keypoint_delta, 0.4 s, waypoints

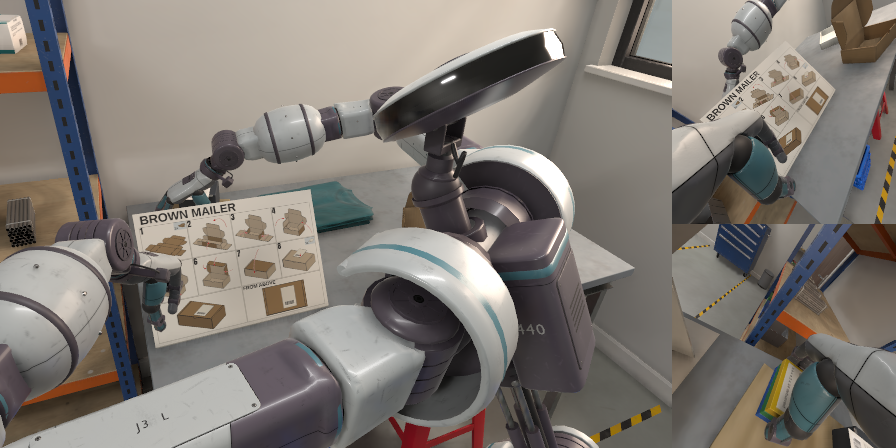R -373 695 1143, -4 99 10, -98 -2 -19, 84, tips 22 6 154, 30 110 155, 6 111 154. L -290 626 697, 1 100 -1, -15 -1 -99, 13, tips 22 -34 153, 23 -82 155, 9 -54 93. Base. Camera 800, 3 51 86, 100 -6 0

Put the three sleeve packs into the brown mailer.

R600390481479500507516501487t501522499i500487500m500492499 L501500500500500505498500496t500500500i500500500m500500500 B500500500
